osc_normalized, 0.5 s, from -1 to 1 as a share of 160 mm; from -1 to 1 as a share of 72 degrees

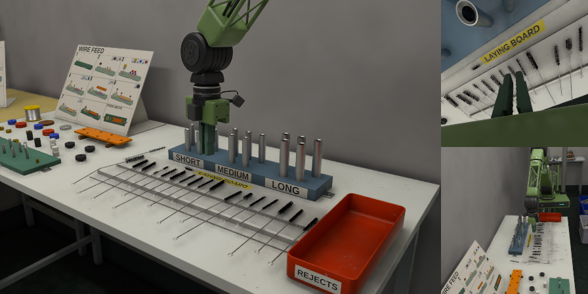R 868 -187 856, -2 6 -100, -92 39 4, 8. Base. Camera 401 610 1206, 45 -83 -33, -88 -47 -1

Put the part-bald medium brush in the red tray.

[0.127, -0.166, -0.175, 0.004, 0.022, -0.643, 0.82, 0.000, 0.000, 0.000]
